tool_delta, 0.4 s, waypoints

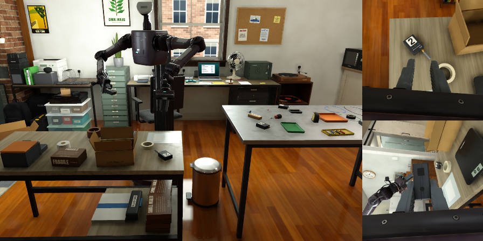R -529 432 1814, 47 16 -87, -27 96 4, 24. L -104 461 1455, -8 76 -65, -99 0 12, 25. Base. Camera 710, 0 34 94, 100 -1 0

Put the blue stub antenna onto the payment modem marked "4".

R500500500500500500476 L500500500 B384552498
